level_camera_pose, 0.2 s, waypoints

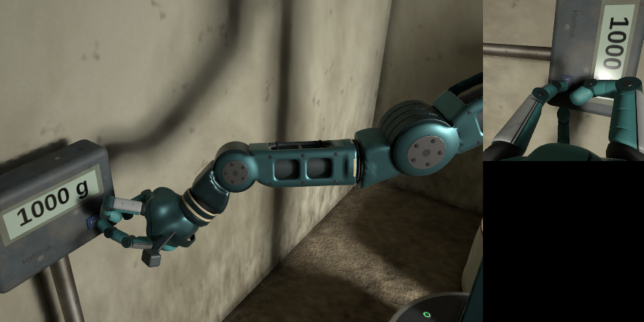R -223 453 591, -96 22 19, -10 -86 51, 10, tips 0 0 153, 17 10 113, -17 10 113. Camera 1187, 0 50 87, 100 0 0
R444613398404522519490414551010t500500500i500500500m500500500

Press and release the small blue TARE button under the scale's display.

R443613399404522519490414551010i500500499m500500499
